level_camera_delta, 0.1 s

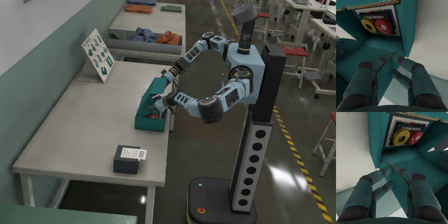R 2 883 1868, -66 61 -45, 24 -40 -89, 0, tips 18 -7 131, 19 8 131, -19 10 132, -19 -4 128. L -16 885 1635, -58 61 54, -37 40 -84, 0, tips 18 7 131, 19 -8 131, -19 -9 131, -19 4 128. Base. Camera 1807, 4 48 87, 100 -8 0

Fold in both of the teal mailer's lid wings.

R506514498499498502500t501511495i500481489m500478488r500510497 L506513501501501503500t501488494i500521488m500520489r500490497 B500500500
